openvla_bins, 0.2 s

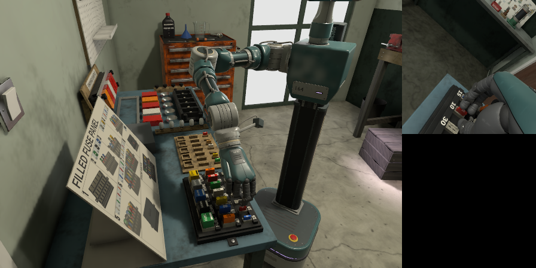R 110 169 677, 2 90 45, 32 42 -85, 13, tips 15 33 124, 24 61 125, 6 61 125, -10 40 66, -21 40 59. Camera 556, 0 -86 -51

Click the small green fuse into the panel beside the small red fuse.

121 112 152 128 131 130 34 128 128 128 128 128 128 128 128 128 128 128 128 128 127 129
